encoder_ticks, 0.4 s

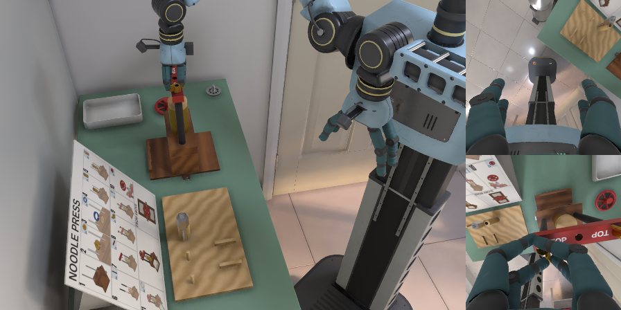R joints 19 130 -49 106 124 -60 117, 297 -563 342, 1 1 -100, -69 -72 -1, 0, tips 20 -16 129, 19 -6 121, -19 18 130, -19 2 123. L joints 123 18 -88 116 -57 87 7, 286 -15 472, 0 0 -100, 0 -100 0, 112, tips 19 66 131, 19 -66 131, -19 -66 131, -19 66 131. Torso joints 902. Base. Camera 906 264 1083, -50 -50 -71, -71 70 1
2261,3522,1491,3257,3462,1368,3379,0,20,-16,129,19,-6,121,-19,18,130,-19,2,123,3445,2254,1042,3363,1402,3040,2128,112,19,66,131,19,-66,131,-19,-66,131,-19,66,131,902,0,0,2048

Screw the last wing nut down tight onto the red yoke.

2144,3597,1505,3261,3587,1446,3906,0,19,-2,123,20,-13,116,-18,-9,116,-18,13,115,3445,2257,1042,3365,1401,3039,2128,112,19,66,131,19,-66,131,-19,-66,131,-19,66,131,902,0,0,2048
